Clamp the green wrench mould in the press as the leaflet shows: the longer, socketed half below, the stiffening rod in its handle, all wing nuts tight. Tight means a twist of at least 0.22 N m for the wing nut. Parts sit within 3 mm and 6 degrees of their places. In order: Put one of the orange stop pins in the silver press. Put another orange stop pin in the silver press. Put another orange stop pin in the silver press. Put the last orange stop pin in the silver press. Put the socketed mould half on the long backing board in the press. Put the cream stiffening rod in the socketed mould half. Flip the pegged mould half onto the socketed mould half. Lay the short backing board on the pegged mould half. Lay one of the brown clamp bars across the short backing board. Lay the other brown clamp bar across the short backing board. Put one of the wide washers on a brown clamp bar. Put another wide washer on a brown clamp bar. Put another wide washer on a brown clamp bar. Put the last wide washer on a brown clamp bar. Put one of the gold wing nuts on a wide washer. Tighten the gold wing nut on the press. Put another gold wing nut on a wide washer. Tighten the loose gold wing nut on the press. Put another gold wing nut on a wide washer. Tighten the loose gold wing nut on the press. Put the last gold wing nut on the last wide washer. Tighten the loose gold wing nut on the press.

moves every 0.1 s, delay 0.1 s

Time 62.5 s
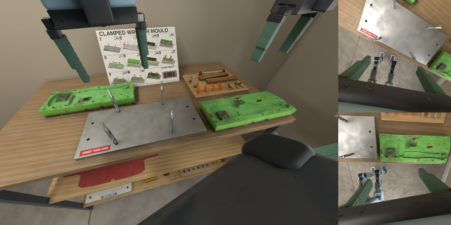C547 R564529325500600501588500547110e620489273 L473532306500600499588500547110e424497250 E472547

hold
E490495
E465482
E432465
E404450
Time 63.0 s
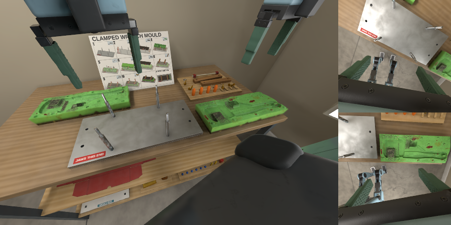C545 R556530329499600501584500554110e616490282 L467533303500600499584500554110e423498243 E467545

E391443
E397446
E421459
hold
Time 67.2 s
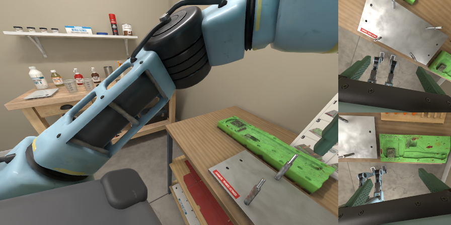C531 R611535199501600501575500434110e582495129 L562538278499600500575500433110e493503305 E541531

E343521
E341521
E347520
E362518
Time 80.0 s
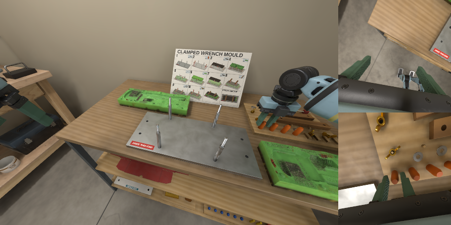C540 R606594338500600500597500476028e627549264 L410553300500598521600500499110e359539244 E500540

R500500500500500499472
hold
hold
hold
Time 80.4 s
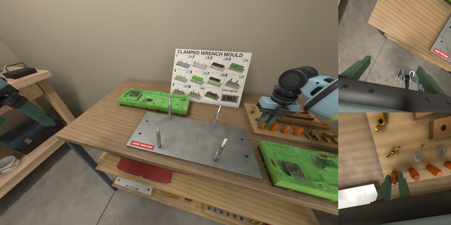C540 R606594338501600500597500476017e627549264 L410553300500598521600500499110e359539244 E500540

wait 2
R500494500
R500486500
R500476500
R499469500
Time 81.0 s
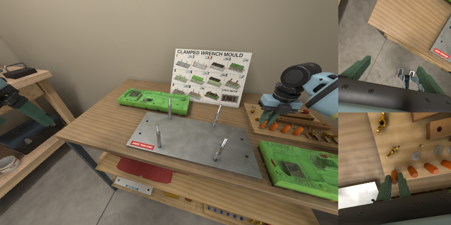C540 R606590337500600500597500476017e627548264 L410553300500598521600500499110e359539244 E500540

R496468498e498485502
R490474494
R478486487
R467498480
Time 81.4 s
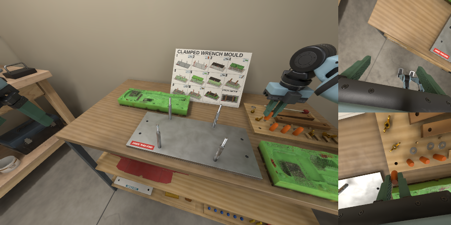C540 R602577336501600501597500476017e627543265 L410553300500598521600500499110e360539245 E500540

R459505475
R456507473
R462508477
R471509483e500501500
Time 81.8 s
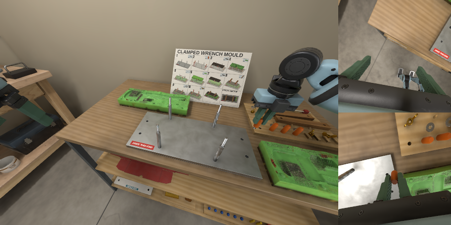C540 R583580324501600501597499476017e627545265 L410553300500598521600500499110e360539245 E500540

R483511491
R493512496
R498509499
R500502500500500501500
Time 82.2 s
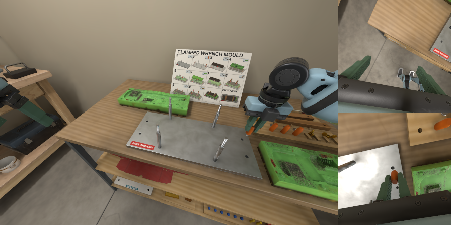C540 R578584321501600500597499476017e627546265 L410553300500598521600500499110e359539244 E500540

hold
hold
R498507501
R497514501
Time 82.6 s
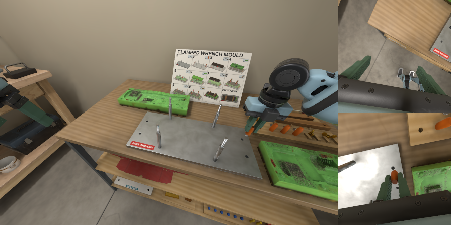C540 R578584322500600500597500476017e627546265 L410553300500598521600500499110e359539244 E500540

R497517501
R498515501500501500500
R499513500
R500511500
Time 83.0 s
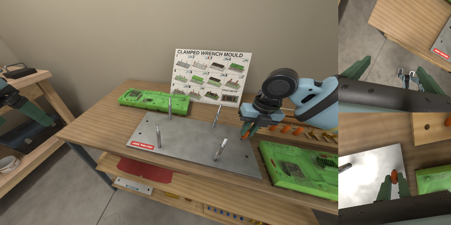C540 R577591322500600500597500475017e627549265 L410553300500598521600500499110e359539244 E500540

hold
R500502500
hold
hold
R500500500500500500512
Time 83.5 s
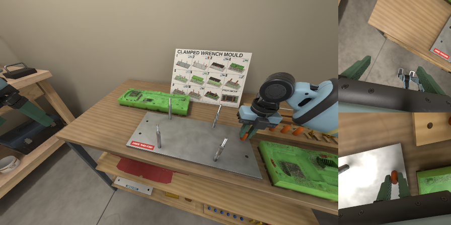C540 R577594322500600500597500475017e627550265 L410553300500598521600500499110e359539244 E500540

hold
hold
hold
R500496500
R500490500
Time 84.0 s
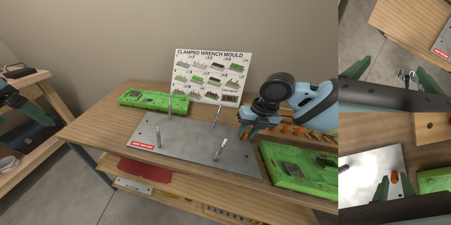C540 R577594322500600500597500475029e627550265 L410553300500598521600500499110e359539244 E500540

R500481500
R500470500
R504469502
R511479504
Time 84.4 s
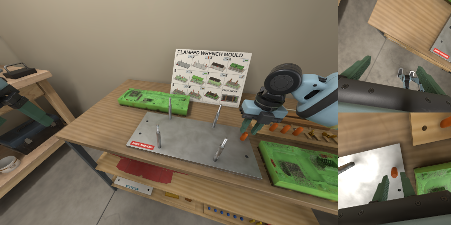C540 R577585322500600500597500475029e627547265 L410553300500598521600500499110e359539244 E500540

R523490508
R536500511e508496490
R547505515
R554506517
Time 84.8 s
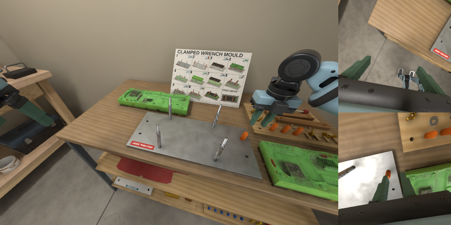C540 R590580326500600500597500475029e629545262 L410553300500598521600500499110e359539244 E500540

R552507517
R548506516
R538505512
R525503508
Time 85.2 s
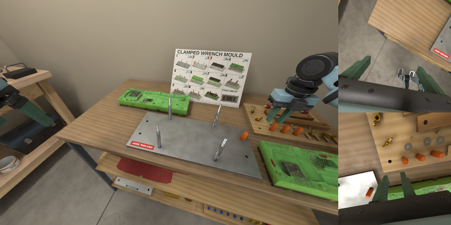C540 R609582332499600500597501475029e630546260 L410553300500598521600500499110e359539244 E500540

R513502505
hold
hold
hold
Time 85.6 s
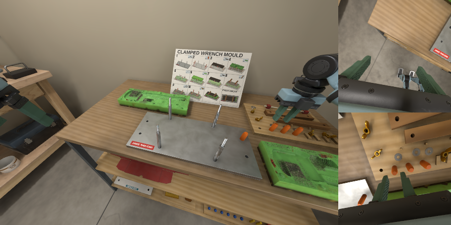C540 R617584335500600500597500475029e630546261 L410553300500598521600500499110e359539244 E500540

hold
R500504500
R500510500
R501518500e502504497
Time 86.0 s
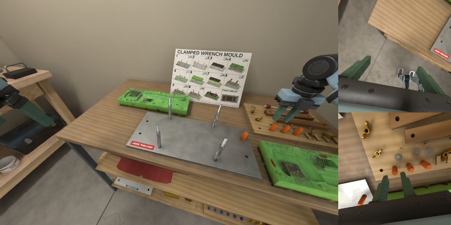C540 R617584335500600500597500475029e630546261 L410553300500598521600500499110e359539244 E500540

R501522500e502505497
R500519500e501505499
R499513500
R500507499
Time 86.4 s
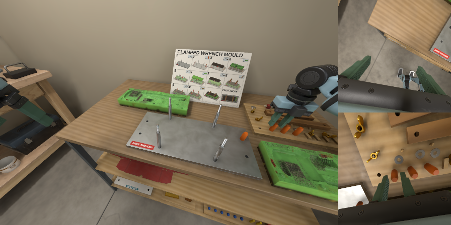C540 R617592335500600500597500475029e631548260 L410553300500598521600500499110e359539244 E500540

hold
R500500500
R500500500500500499472
hold
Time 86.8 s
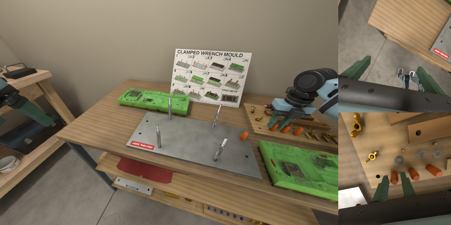C540 R617594334500600500597500475029e631549259 L410553300500598521600500499110e359539245 E500540

hold
hold
hold
hold
R500492501
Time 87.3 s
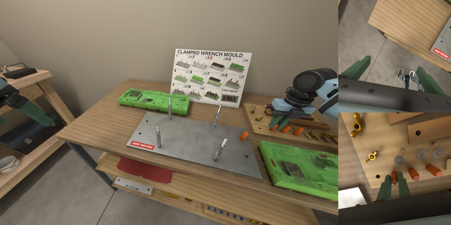C540 R617594334501600500597499475017e631549259 L410553300500598521600500499110e359539244 E500540

R500483501
R500472500
R498465499
R491468494
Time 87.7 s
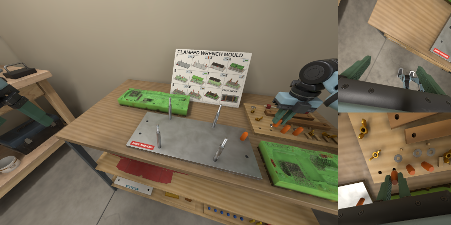C540 R617585334501600500597499475017e631546260 L410553300500598521600500499110e359539244 E500540

R482478487
R469489478e506496491
R458498470e508499488
R452502465e506501491
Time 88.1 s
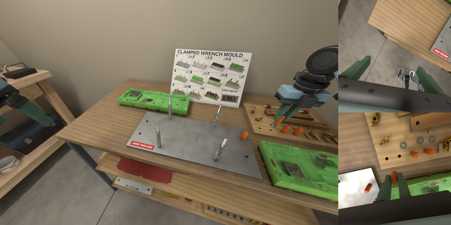C540 R606577327501600501597499475017e632543259 L410553300500598521600500499110e359539244 E500540

R449503463e504502494
R449503463
R450503464
R457504469499500502500
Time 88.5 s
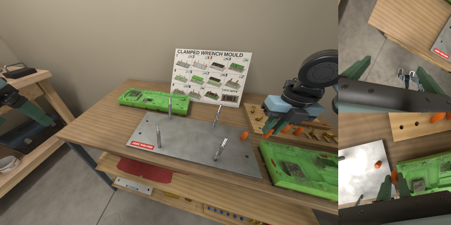C540 R584578311502600501597499475017e633544256 L410553300500598521600500499110e359539245 E500540

R467506476
R480511486
R491513494
R498509498
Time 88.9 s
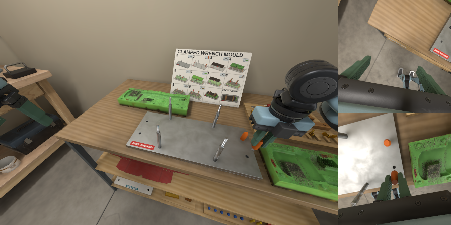C540 R572581303500600500597500475017e632545258 L410553300500598521600500499110e360539245 E500540

hold
hold
hold
R500505501
R500510501
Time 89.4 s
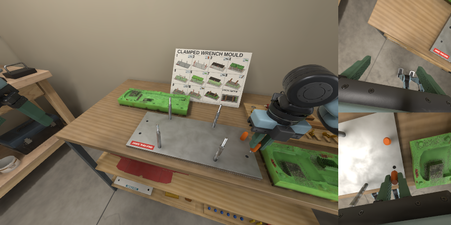C540 R572583303500600500597500475017e632546258 L410553300500598521600500499110e360539245 E500540

R500514500
R500516500
R500515500e501502498
R500512500
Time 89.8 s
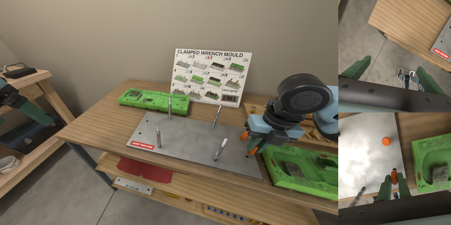C540 R572588303500600500597500475017e632548258 L410553300500598521600500499110e360539245 E500540

R500510500
R500509500
hold
hold
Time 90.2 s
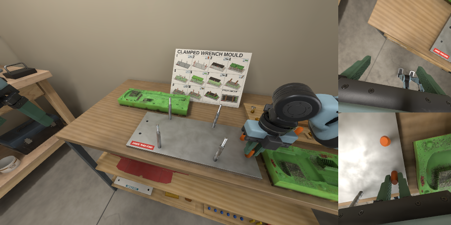C540 R572593303500600500597500475017e633549257 L410553300500598521600500499110e359539244 E500540

R500500500
hold
R500500500500500500512
hold
hold
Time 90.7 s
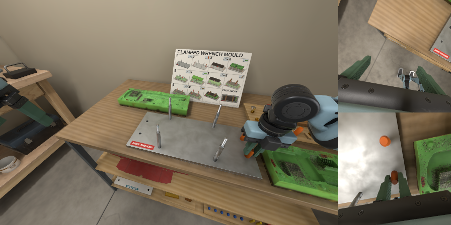C540 R572594303500600500597500475025e633549257 L410553300500598521600500499110e359539244 E500540

hold
R500499500
R500493500
R500484500
R500473500
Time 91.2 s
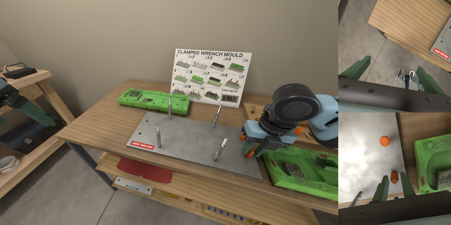C540 R572593303500600500597500475029e633549257 L410553300500598521600500499110e359539244 E500540

R501466502
R510474506
R521486511
R535497518
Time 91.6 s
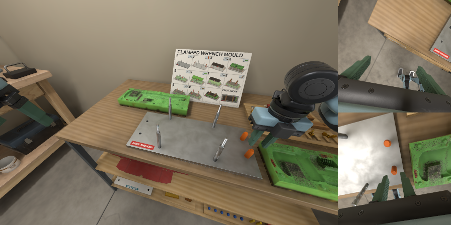C540 R574580304500600500597500475029e632545258 L410553300500598521600500499110e360539245 E500540

R547502525e508499487
R554505528e507499488
R556505529e504500493
R557505530e502502496
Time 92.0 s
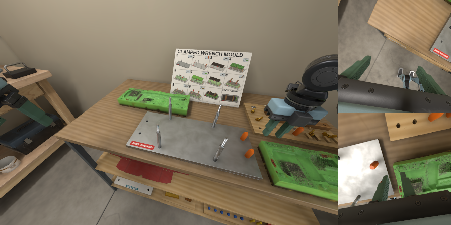C540 R593580314500600499597500475029e635545253 L410553300500598521600500499110e359539245 E500540

R557505530e499499502
R553504528e496498507
R546503524
R533503517
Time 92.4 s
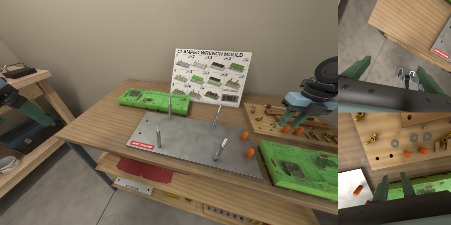C540 R617582326499600499597501475029e635544254 L410553300500598521600500499110e359539244 E500540

R520503511
R509501506
hold
hold
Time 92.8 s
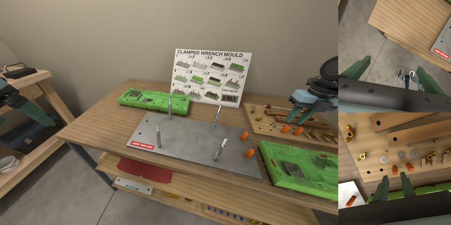C540 R627583331499600499597500475029e633545257 L410553300500598521600500499110e359539244 E500540

hold
R500505500
R500511500
R500518499500500499500
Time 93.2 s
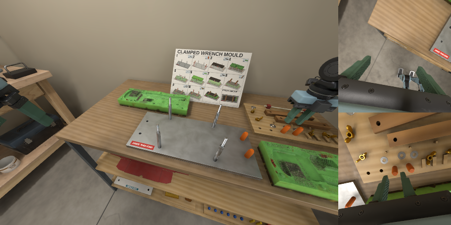C540 R627585332500600500597500475029e633545257 L410553300500598521600500499110e360539244 E500540

R500523499
R500520500
R500513500
R500506500
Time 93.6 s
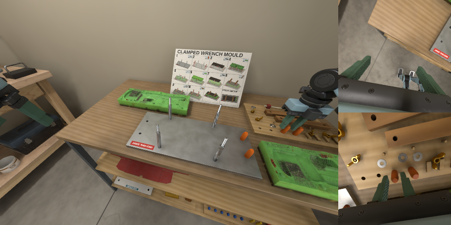C540 R627593331501600500597499475029e634548255 L410553300500598521600500499110e359539244 E500540

R500502500
hold
R500500500500500500472
hold
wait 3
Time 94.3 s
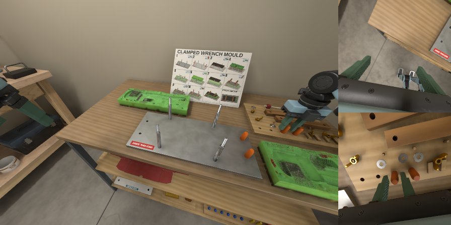C540 R627594331501600500597499475029e634549255 L410553300500598521600500499110e359539244 E500540

hold
hold
hold
R500492500
R500483500
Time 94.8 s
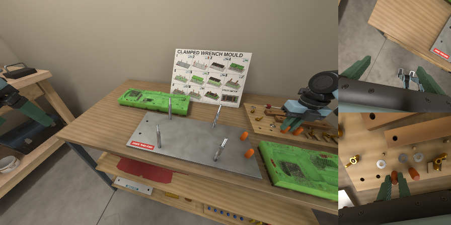C540 R627594331501600500597499475017e634549255 L410553300500598521600500499110e359539244 E500540

R500471500
R500463501
R500468501
R500478500
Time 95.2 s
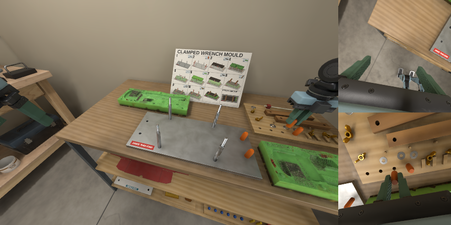C540 R628582331501600500597499475017e633545257 L410553300500598521600500499110e359539245 E500540

R500489500e499493501
hold
hold
hold
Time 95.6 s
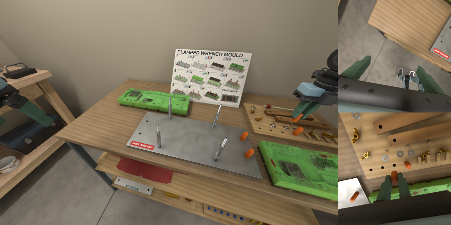C540 R627576331501600500597499475017e632542258 L410553300500598521600500499110e359539245 E500540

R500498500 L500498500
R500491500501500500500e498503502 L500491500e502500505
R500482500e496501503 L500483499501500500500e503497507
R500477500e494494504 L500477499e503488505
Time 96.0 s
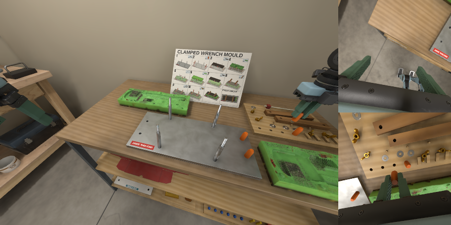C540 R627576332501600501597500475017e632544258 L410552300500598521600500499110e360540246 E500540

R500473500e493490506 L500473500e503480503
R500474500e493489505 L500474500e502478502
R500477500e494488504 L500478500500500500500e501480500
R500482500e496487501 L500482500e501483498
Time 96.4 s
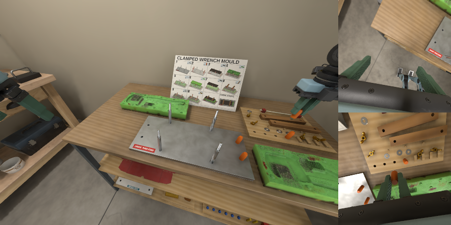C540 R628574334500600501597500475017e629550263 L410551302500598522600500499110e361542250 E500540

R500482500e496486500 L500482500e501482498
R500481500e496483500 L500481500e502481498
R500484500e497481499 L500484500e501482498
R500490500e498483498 L500489501e500483495
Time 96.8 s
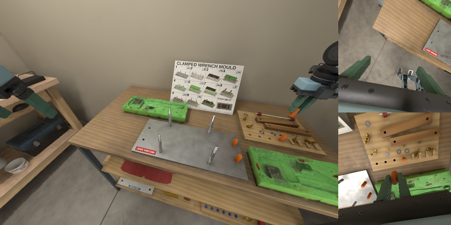C540 R628574337500600501597500475017e627552267 L410551305500598522600500499110e362543253 E500540

R500499500 L500497501499500500500
hold
L500502500
L500498500
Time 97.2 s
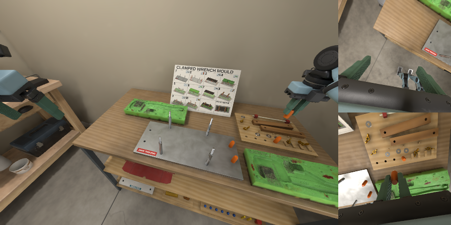C540 R628579339501600500597500475017e627554268 L410555308500598520600500499110e362544254 E500540

R500498500
hold
B503503498
B510508494
